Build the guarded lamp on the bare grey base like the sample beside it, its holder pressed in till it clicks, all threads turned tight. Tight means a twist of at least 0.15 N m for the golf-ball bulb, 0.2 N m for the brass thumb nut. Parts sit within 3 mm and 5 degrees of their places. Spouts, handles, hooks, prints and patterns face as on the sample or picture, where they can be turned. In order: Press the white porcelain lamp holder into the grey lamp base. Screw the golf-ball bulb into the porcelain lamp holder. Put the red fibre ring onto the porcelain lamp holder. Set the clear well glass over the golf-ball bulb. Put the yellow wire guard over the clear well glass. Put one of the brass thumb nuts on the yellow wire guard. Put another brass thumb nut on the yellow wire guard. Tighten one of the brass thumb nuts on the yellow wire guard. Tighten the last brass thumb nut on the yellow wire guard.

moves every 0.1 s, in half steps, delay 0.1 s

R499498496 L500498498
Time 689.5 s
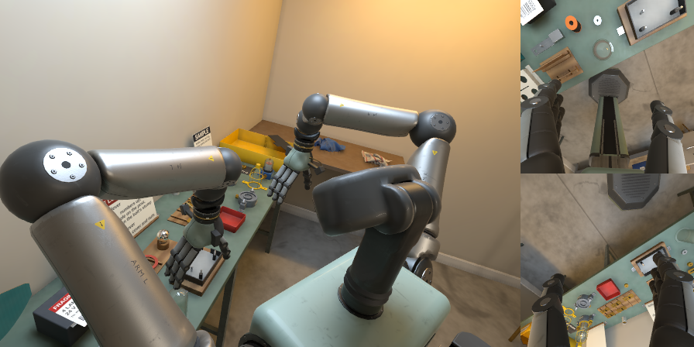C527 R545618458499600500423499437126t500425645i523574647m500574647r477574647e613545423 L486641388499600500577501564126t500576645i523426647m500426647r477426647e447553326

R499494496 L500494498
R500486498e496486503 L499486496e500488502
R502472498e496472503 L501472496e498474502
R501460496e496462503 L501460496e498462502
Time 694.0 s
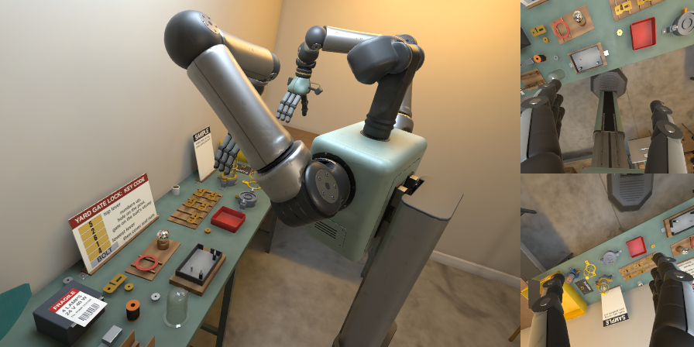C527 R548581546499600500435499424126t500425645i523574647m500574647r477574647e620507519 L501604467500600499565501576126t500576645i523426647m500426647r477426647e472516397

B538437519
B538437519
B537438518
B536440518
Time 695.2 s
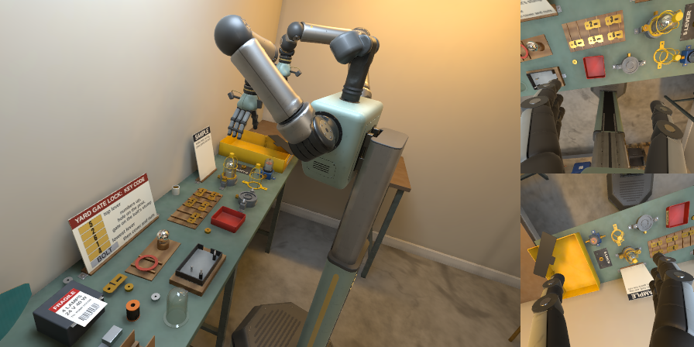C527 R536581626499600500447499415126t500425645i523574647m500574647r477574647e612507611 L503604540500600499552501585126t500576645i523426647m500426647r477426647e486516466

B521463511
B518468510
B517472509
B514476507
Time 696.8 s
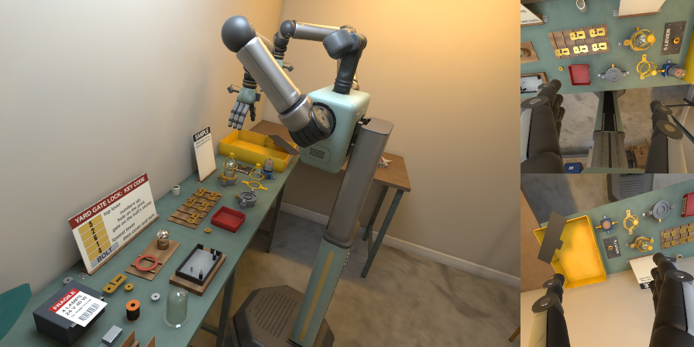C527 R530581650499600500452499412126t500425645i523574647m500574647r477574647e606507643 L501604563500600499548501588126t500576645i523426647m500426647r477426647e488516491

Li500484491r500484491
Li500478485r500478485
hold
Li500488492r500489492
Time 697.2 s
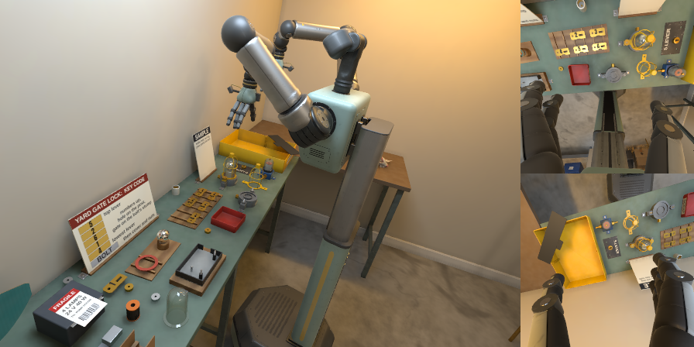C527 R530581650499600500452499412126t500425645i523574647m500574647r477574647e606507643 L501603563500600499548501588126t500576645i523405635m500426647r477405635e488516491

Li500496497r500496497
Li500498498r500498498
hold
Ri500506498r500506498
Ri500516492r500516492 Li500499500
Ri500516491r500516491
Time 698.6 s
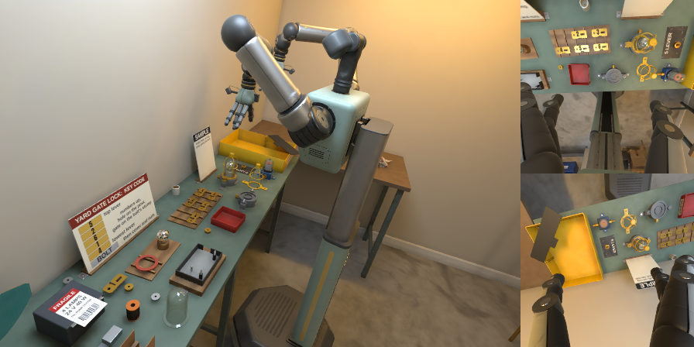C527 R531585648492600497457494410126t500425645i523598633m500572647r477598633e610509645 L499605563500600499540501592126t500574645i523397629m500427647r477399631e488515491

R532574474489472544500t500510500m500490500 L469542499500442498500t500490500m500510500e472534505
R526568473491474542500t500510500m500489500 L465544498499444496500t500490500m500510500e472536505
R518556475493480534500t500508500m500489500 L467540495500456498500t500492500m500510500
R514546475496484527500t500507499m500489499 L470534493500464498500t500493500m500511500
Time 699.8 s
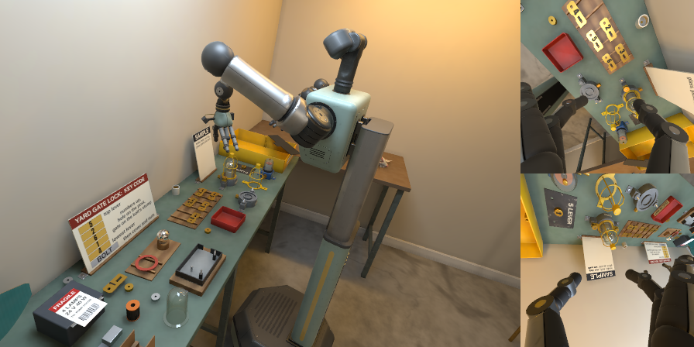C527 R539625632432568473518480404063t500453645i523598633m500533647r477598633e652606655 L478633562506600503439501579066t500548645i523397629m500463647r477399631e474535490

R441578449533476517500t500509500m500496500e469536499 L440576494504424499500t500491500e472570490
R435568452536476508500t500509500m500497500e444512530 L443574497504426499500t500495500
R444560459536478500500t500510500e428504542 L445570497504430499500t500496499i500501501m500508498r500499499
R460548466534480494500t500503499i500504496m500494499r500504496e418500542 L453562496504436499500t500499500i500501500m500500499r500498498
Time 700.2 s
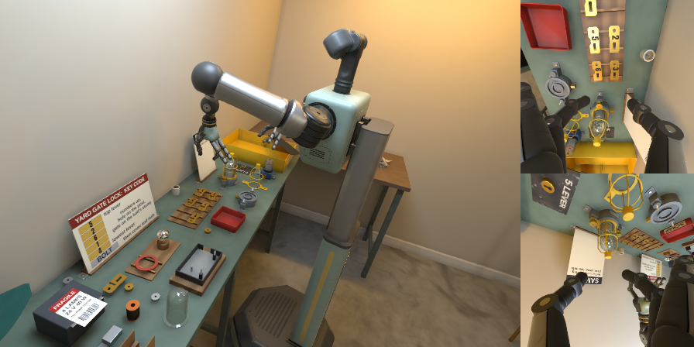C527 R526642622430567477536506407050t500462645i523598633m500530647r477598633e648614653 L465650562504600508406501534055t500539645i523397629m500467647r477399631e469550487

R478530475528480487500t500510498i500502498m500483496r500502498e411498539 L461552494504444501500t500496500m500499500
R490520479526480484500t500502500i500505496m500501500r500505496 L464546494504448501500i500499499r500497497
R497514484523482482500t500503500i500504496m500505501r500504496 L469542495502456502500i500496496
R502508489519486481500 L475534496502464502500t500498500i500496496
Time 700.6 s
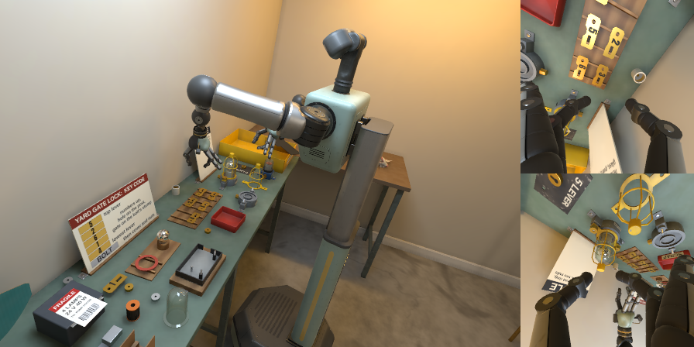C527 R521649617439578483551521417036t500469645i523598633m500522645r477598633e630615660 L456662562500599511400501492051t500536645i523401632m500468646r477400631e466560486

R505502493515488479500i500504496r500504496e420470530 L479528497502470502500i500496497
R507500493513488480500i500504496r500504496e434434541 L479526497502472502500i500498498
R509498494513488482500i500504496r500504496e439420536 L481526497502474502500i500497497
R510500496513486480500e438418531 L481524497502472502500i500499499
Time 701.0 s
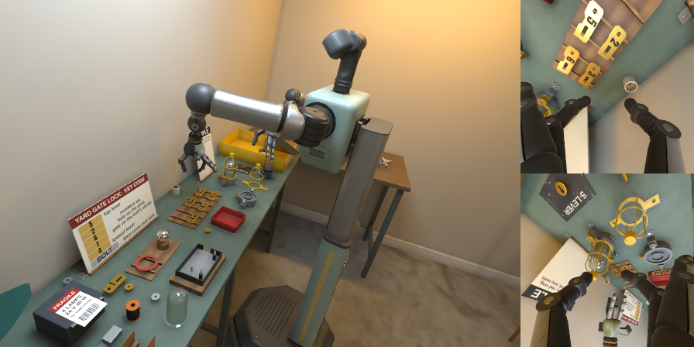C527 R522651615453587487562523425042t500469645i523598633m500528646r477598633e613608666 L450669561496599512405500469050t500535645i523398630m500467647r477400631e466565486

R510500496511486478500e437418523 L481526497502470502500
R511500494511484478500i500506494r500506494e438422514 L477530498502470502500
R513502494512484476500e435426509 L477532496502468502500
R513502496512484476500e433428501 L477530496502468502500
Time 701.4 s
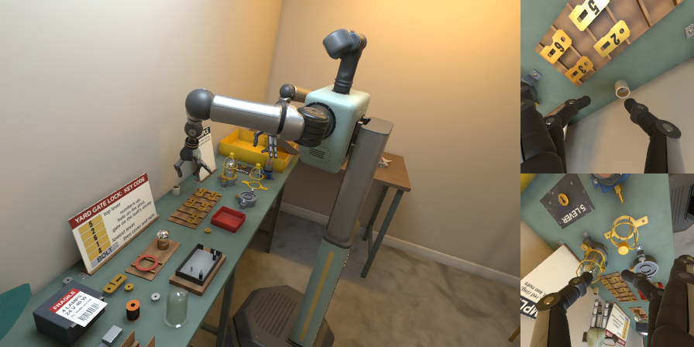C527 R525651615469594491573518435042t500469645i523598633m500529646r477598633e600591671 L445675561493599512415500448050t500535645i523397629m500467647r477400631e465570487

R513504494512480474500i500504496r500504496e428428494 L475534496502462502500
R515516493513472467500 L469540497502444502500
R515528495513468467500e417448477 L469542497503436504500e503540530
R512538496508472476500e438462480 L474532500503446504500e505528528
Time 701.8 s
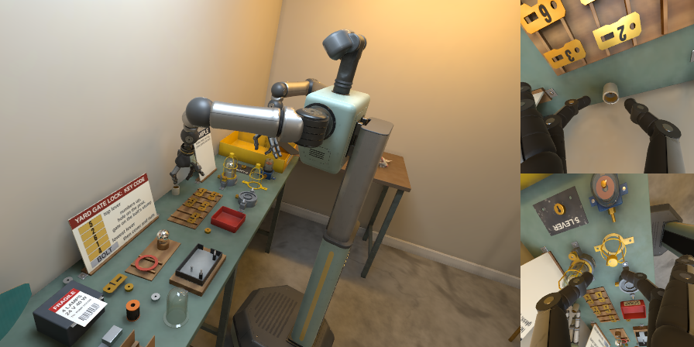C527 R528654614491600497587506450042t500469645i523599633m500529646r477599633e585576670 L439684561488599510439500421050t500535645i523397629m500467647r477400631e466578490

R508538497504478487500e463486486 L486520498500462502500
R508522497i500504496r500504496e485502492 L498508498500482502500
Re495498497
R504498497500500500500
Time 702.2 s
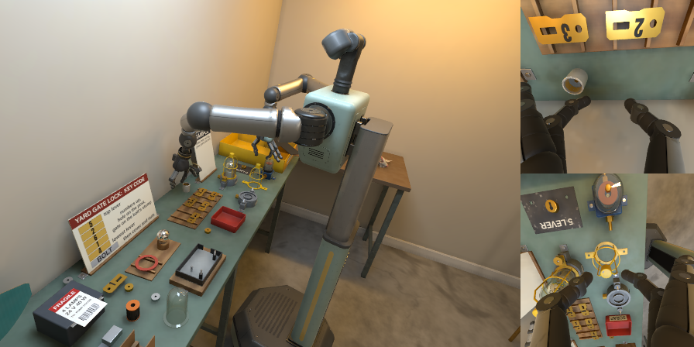C527 R529661614500600499592500462042t500469645i523598633m500529646r477598633e576571667 L435688561485599507459500409050t500535645i523397629m500467647r477400631e466582493

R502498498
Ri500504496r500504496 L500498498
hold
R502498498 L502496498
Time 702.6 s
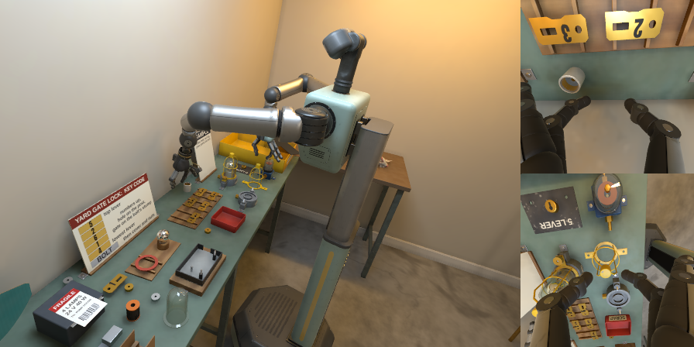C527 R529661614500600500592500462042t500469645i523598633m500529646r477598633e576571667 L435688561484599507459500409050t500535645i523397629m500467647r477400631e466582493

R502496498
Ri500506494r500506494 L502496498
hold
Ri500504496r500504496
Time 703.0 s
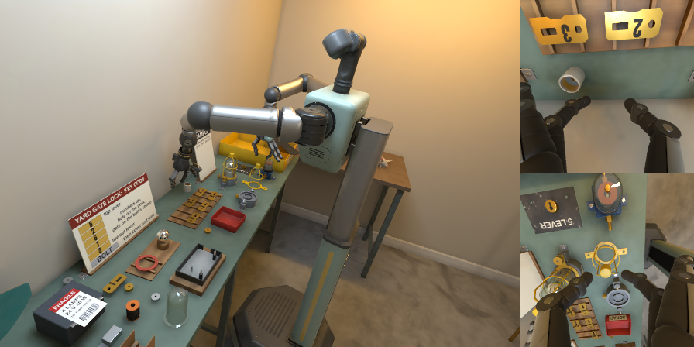C527 R529660614500600500592500462042t500469645i523599633m500529646r477599633e575571667 L435687561484599507459500409050t500535645i523397629m500467647r477400631e466582493

Ri500504496r500504496
L504490501500508500500
Ri500504496r500504496 L509478507500520500500
L518480523500532500500
L529492540500542500500
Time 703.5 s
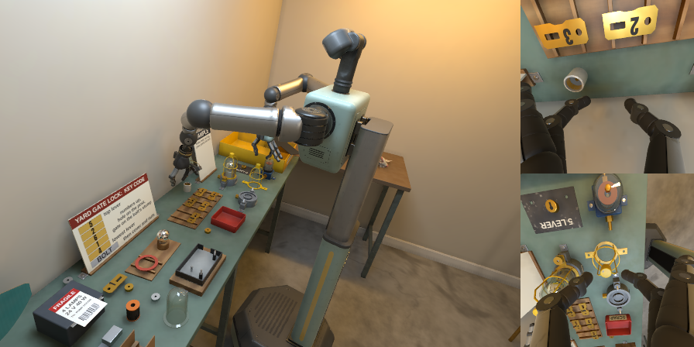C527 R529660614500600499592500462042t500469645i523598633m500529646r477598633e575571667 L436685562485599509450500414050t500535645i523397629m500467647r477400631e466580493

L534502547500548500500
Ri500504496r500504496 L532508547500548500500
L524508535500540500500
L518504523500530500500
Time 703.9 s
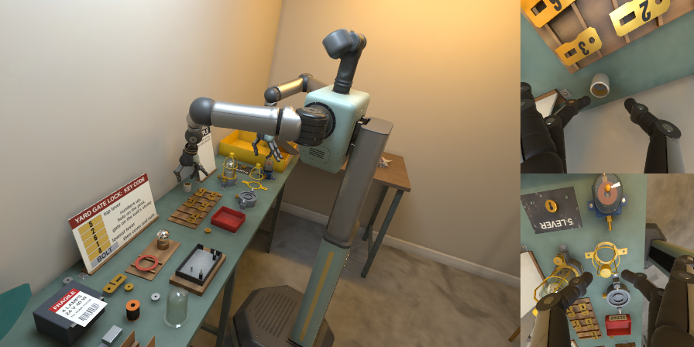C527 R529660614500600499592500462042t500469645i523598633m500529646r477598633e575571667 L443686573489599513423500436050t500535645i523397629m500467647r477400631e467579499

L510502511502516500500
Ri500506494r500506494
hold
Ri500504496r500504496 L502498498500500500500
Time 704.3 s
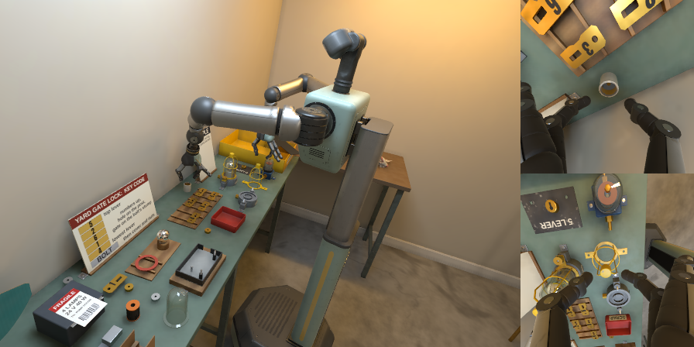C527 R529660614500600499592500462042t500469645i523598633m500529646r477598633e575571667 L444687575491598515417500445050t500535645i523397629m500467647r477400631e467580501

Ri500504496r500504496 L502498498
L501504496
Ri500504496r500504496 L503510495498500502500
L503518495
L502524498
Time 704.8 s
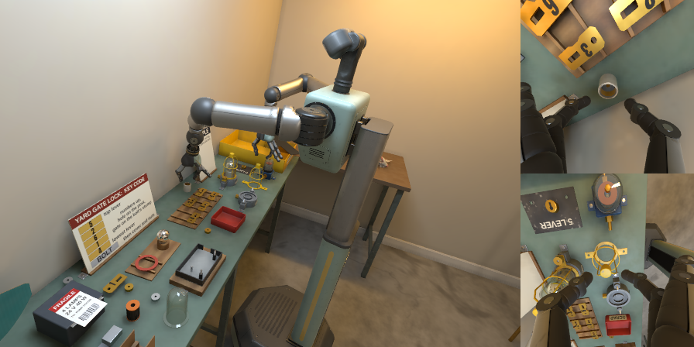C527 R529660614500600499592500462042t500469645i523598633m500529646r477598633e575571667 L445688574490599514417500445050t500535645i523397629m500467647r477400631e468580501

L502528498
Ri500504496r500504496 L502530498e506516511
L502524498e506512509
L502514498e504512510
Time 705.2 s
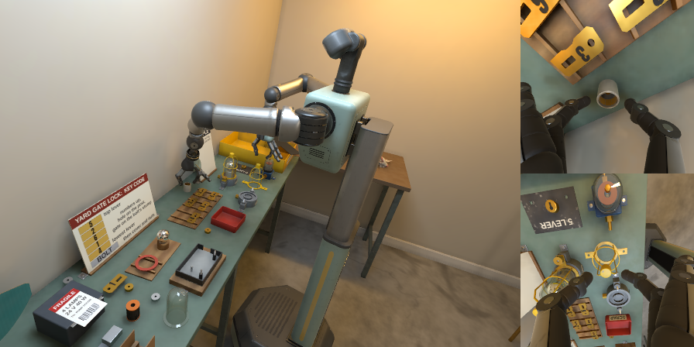C527 R529660614500600499592500462042t500469645i523598633m500529646r477598633e575571667 L445694574490599514417499445050t500535645i523397629m500467647r477400631e468584503

Ri500506494 Le503506506
Rr500506494
Ri500504496
Ri500504496r500504496
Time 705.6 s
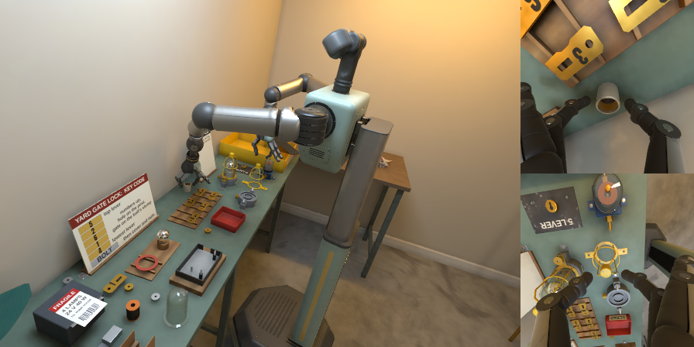C527 R529660614500600499592500462042t500469645i523599633m500529646r477598633e575571667 L445696574490599514417499445050t500535645i523397629m500467647r477400631e469585503

Rr500504496
Ri500504496
Rr500504496
L504498497
hold
Ri500504496
Rr500504496
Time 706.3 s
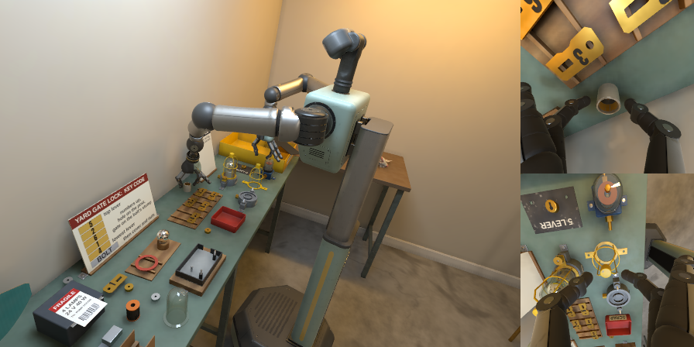C527 R529660614500600499592500462042t500469645i523598633m500529646r477598633e575571667 L445696574490599514417499445050t500535645i523397629m500468647r477400631e469585503

hold
Lt500497500m500503500r500498498
Ri500504496r500506494 Lt500494500m500506500
Lt500490500m500509500
Rr500504496 Lt500489500m500511500
Rr500504496 Lt500497499m500504499
Ri500504496 Lt500490498i500504503m500514496r500499499
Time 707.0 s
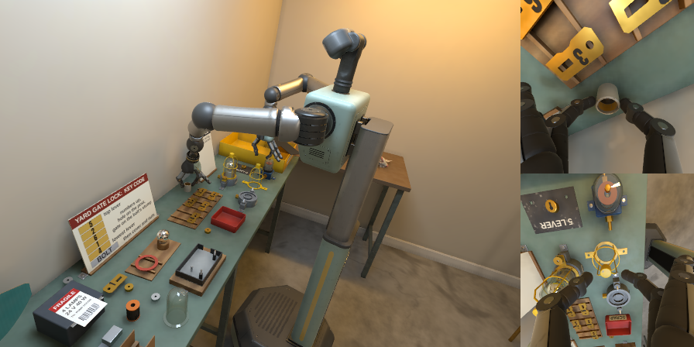C527 R529660614500600499592500462042t500469645i523598634m500529646r477599633e575571667 L445696574490599514417499445032t500526645i523397629m500476647r477400632e469585503

Rr500504496 Lt500483494i500506505m500526489r500502501
Lt500475490i500506505m500535483r500505504
L502496500i500506505m500533484r500506504
L502490500i500506505m500534484r500504503
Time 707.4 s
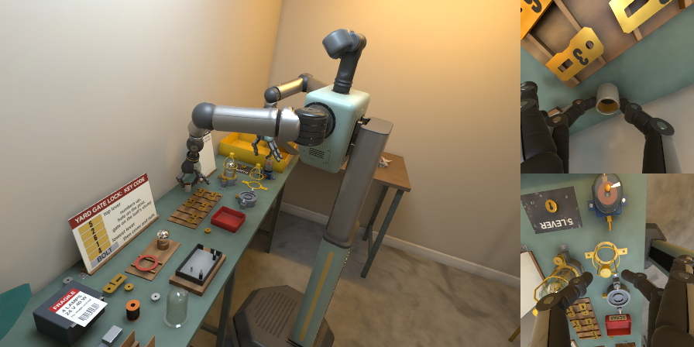C527 R529660614500600499592500462042t500469645i523597634m500529646r477598633e575571667 L445696574490599514417499445028t500525644i523403634m500479646r477406637e469585503

Ri500504496r500504496 L504476497i500507505r500503502
L510458496i500507504
L523444494i500506504
L551440491i500507504
